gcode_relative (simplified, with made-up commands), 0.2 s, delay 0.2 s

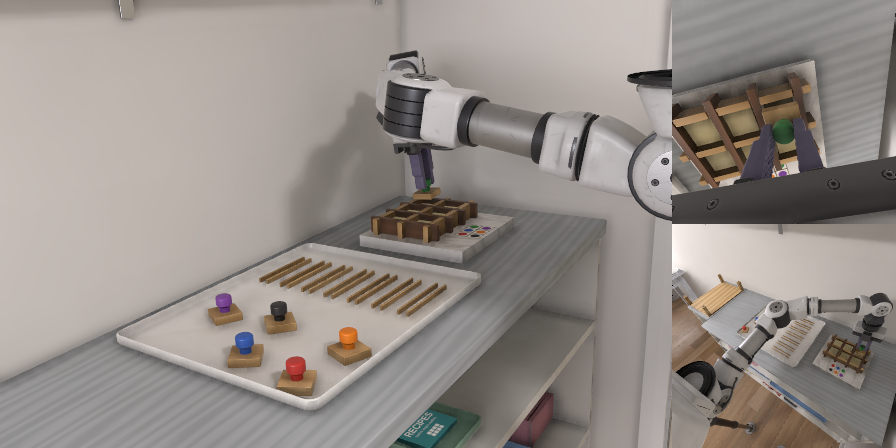R 738 -384 96, -11 -9 -99, -9 -99 10, 22. Base. Camera 168 886 435, 50 -81 -29, -86 -51 -6

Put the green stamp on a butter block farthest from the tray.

G91 G1 X0.6 Y0.3 Z-1.4 A0.0 B0.0 C0.0 S13.5
